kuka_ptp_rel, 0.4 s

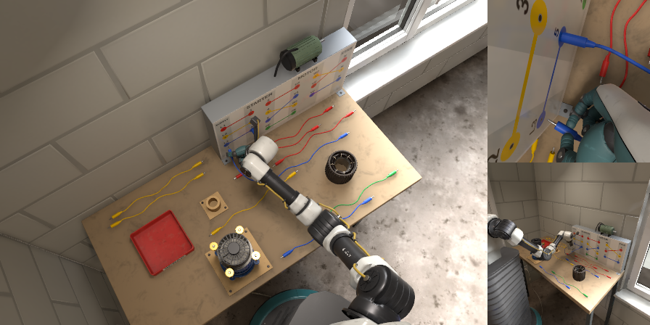R joints 30 24 77 25 -78 130, 616 -401 92, 76 44 -48, -20 -55 -82, 1, tips 18 35 106, 19 56 108, 6 45 63, -10 43 56, -22 42 51. Torso joints 422. Base. Camera 199 32 1418, 25 -30 -92, -84 -54 -5

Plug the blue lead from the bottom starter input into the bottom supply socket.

PTP_REL {A1 -0.21, A2 -0.06, A3 -0.20, A4 0.01, A5 2.32, A6 -0.79}
GRIP(0.0)
